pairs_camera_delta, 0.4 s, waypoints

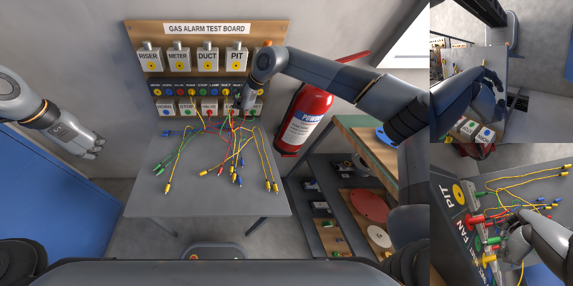R 81 -182 610, -60 -17 78, 24 90 37, 0, tips 14 37 107, 24 52 109, 6 45 63, -14 43 57. L -372 -2 430, -30 -1 95, -63 -75 -20, 7, tips 17 -30 107, 25 -63 108, 6 -44 75, -13 -40 67. Base. Head 0 50. Camera 1282, 0 -65 -76

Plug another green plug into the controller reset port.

R: position x=+1 y=-9 z=+7 rotation rx=+0.1 ry=+1.4 rz=+5.8 grip=+1 thumb thumb_x=+4 thumb_y=+7 thumb_z=-3 index index_x=-1 index_y=-7 index_z=-4 middle middle_x=+0 middle_y=+0 middle_z=+0 ring ring_x=+0 ring_y=+0 ring_z=+0 | L: position x=+0 y=+0 z=+0 grip=+1 thumb thumb_x=+0 thumb_y=+1 thumb_z=+0 index index_x=+0 index_y=+0 index_z=+0 middle middle_x=+0 middle_y=+0 middle_z=+0 ring ring_x=+0 ring_y=+0 ring_z=+0 | base forward=+0 left=+0 turn_left=+0.0
